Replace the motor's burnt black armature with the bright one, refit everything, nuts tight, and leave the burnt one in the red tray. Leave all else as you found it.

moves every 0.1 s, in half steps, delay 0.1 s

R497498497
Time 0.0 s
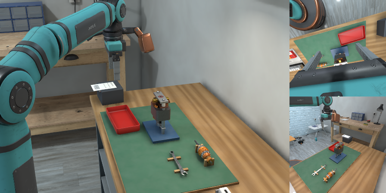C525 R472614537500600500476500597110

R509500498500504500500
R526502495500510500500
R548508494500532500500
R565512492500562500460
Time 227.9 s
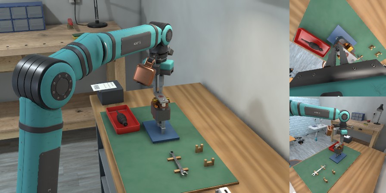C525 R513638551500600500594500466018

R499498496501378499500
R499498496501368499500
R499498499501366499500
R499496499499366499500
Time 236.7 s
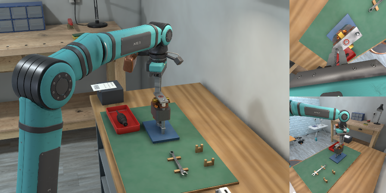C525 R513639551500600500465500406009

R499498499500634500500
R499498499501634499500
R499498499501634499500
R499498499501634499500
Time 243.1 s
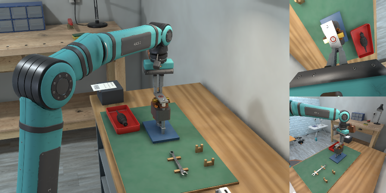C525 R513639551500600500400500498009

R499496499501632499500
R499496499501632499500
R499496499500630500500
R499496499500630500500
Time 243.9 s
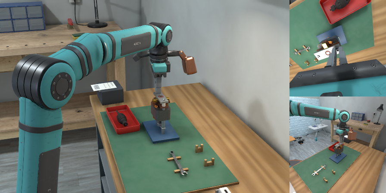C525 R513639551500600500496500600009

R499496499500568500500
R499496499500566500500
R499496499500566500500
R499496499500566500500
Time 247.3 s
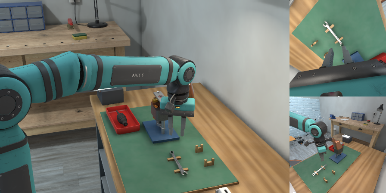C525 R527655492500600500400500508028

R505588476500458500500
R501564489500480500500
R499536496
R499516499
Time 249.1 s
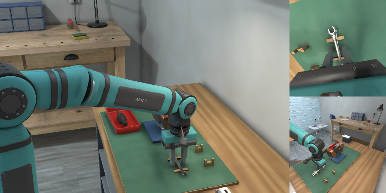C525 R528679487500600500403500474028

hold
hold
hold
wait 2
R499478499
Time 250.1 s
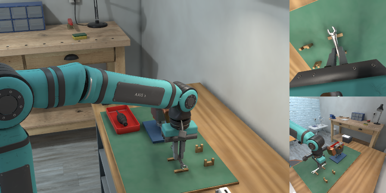C525 R528670487500600500402500481010

R508382547500586500500
R512394570500600500500
R514406587500604500500
R515422603500604500500
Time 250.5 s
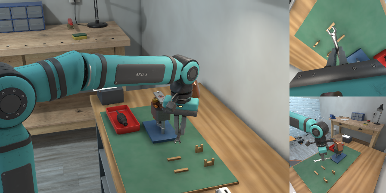C525 R530650496500600500406500533010

R518434611500604500500
R519444618500606500500
R519452621501604501500
R519462618501590501500
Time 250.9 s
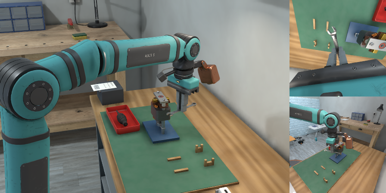C525 R533639517500600500445500583010

R518474611501572499500
R512492587501548499500
R509508560501526499500
R503516530
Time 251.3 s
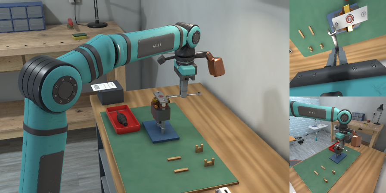C525 R536636535500600500483500599010

R502518511
R500514500
R499508499
hold
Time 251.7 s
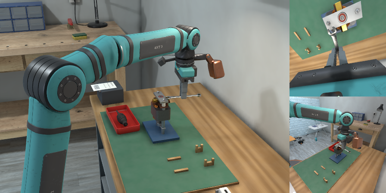C525 R537639538500600500485500599010

R499500499
hold
hold
hold
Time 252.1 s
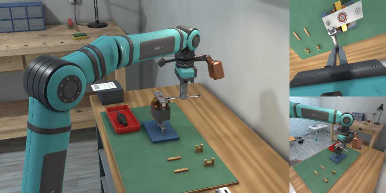C525 R537640538500600500485500599010

R497496497
R496496496
R493496495500502500500
R492496494
R489496494
R488496492
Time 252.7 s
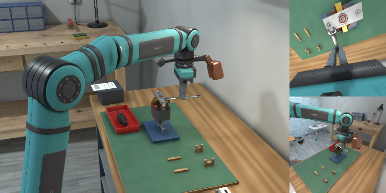C525 R536639538500600500486500599010

R488496492
R489496494
R489498494
R489498494
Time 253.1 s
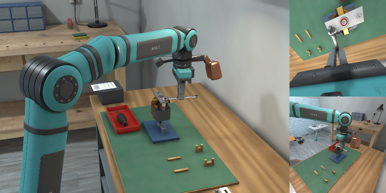C525 R534639537500600500486500599010

hold
R493496495
hold
hold
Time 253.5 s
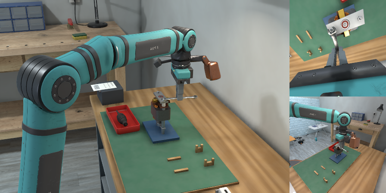C525 R533639536500600500486500599010

hold
R499496493500508500500
R501496489500518500500
R499496482500530500500
R501498477500538500500
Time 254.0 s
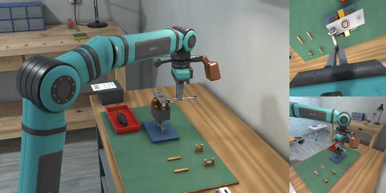C525 R533639536500600500491500600010

R498498474500544500500
R497498473499546501500
R496496471499546501500
R494496473500546500500
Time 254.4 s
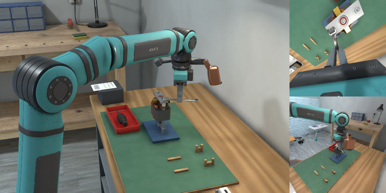C525 R533640532500600500516500599010

R491496473500546500500
R490496474500546500500
R487498474499546501500
R487498474499546501500
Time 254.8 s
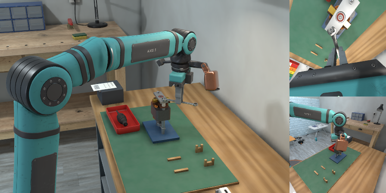C525 R532639528500600501543499590010

R484496474499546501500
R483496475499548501500
R481496477499548501500
R480496478499548501500
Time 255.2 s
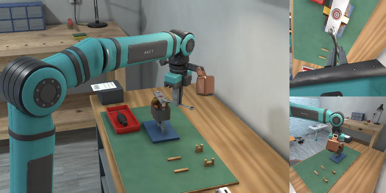C525 R530640524500600501566499575010

R478496479499548501500
R477496481499548501500
R475496482499546501500
R475496485499544501500
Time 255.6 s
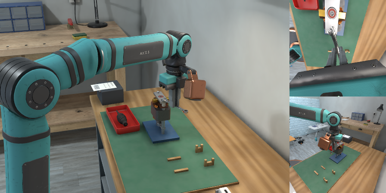C525 R526640521500600501585499553010

R477496486499538501500
R482496489499530501500
R486498491500520503500
hold
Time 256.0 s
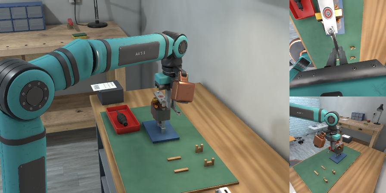C525 R523639520501600501595499532010

hold
hold
R499496496497494500500
R503494497497488500500
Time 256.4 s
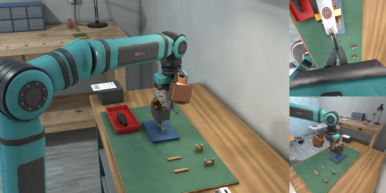C525 R523640520500600501596500529010

R503480497499488501500
R503462500500488500500
R498440510500474500500
R495426521500454500500
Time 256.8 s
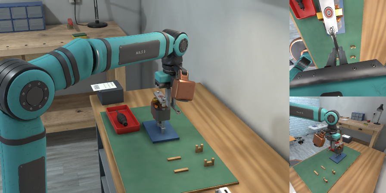C525 R524637519500600500594500535010

R494430541500424500500
R492446559500400500500
R491468573500384500500
R489486580501378499500
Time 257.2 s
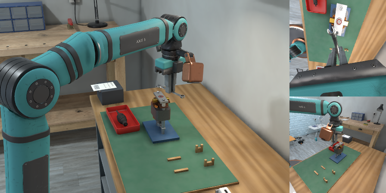C525 R523625526500600500572500569010

R488498582503376500500
R486506583503376500500
R489512583501376501500
R489516583500376500500
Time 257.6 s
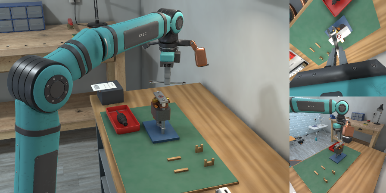C525 R521624541500600500505500600010

R491518582501376499500
R488522582503378500500
R488526582503384500500
R488532579501396501500
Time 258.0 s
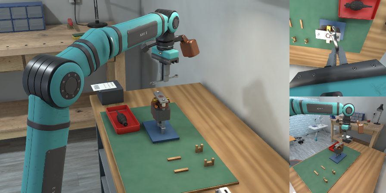C525 R519628556500600500434501575010

R490538566501424501500
R492540548501454501500
R496534525
R497524508
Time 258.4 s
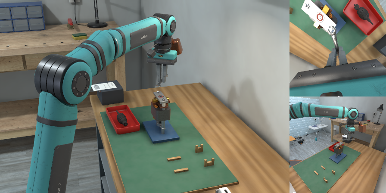C525 R517635569500600500405500533010

R500514500
R499506499
hold
hold
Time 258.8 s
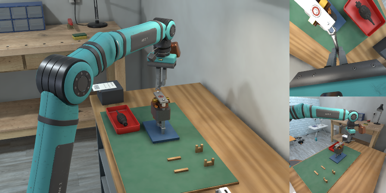C525 R517639570500600500405499530010

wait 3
R499498496
R499498493499498499500
R499498490
R498498489
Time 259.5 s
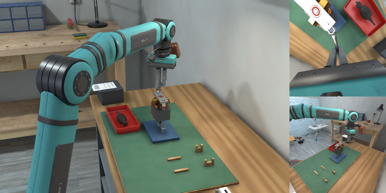C525 R517639570500600500405500530010

R496498487
R498496486
R498496486
R498496486
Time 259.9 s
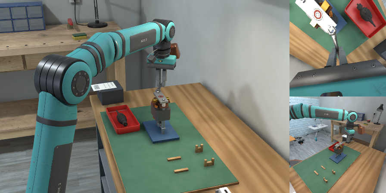C525 R517640568500600500404500530010

R499496487
R499496490
R498496491
hold
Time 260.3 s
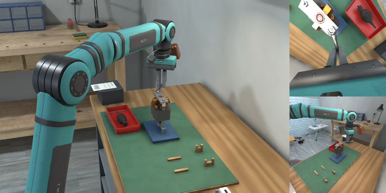C525 R517640566500600500405500530010

R499496496
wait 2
R504496496501508499500
R509496495501518499500
R515496492500530500500
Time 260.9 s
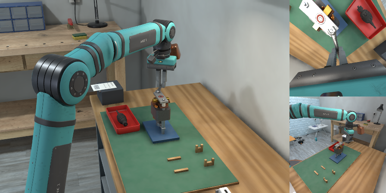C525 R517640566500600500405500531010

R517498489500538500500
R520498487500544500500
R519496485501546499500
R519496482500546497500
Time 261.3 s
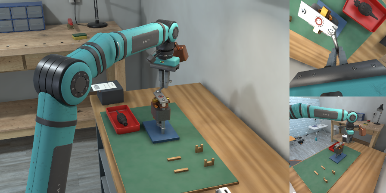C525 R520640565499600500414499551010

R519496482499546499500
R518498481499546499500
R516498480499546499500
R515496478499546499500
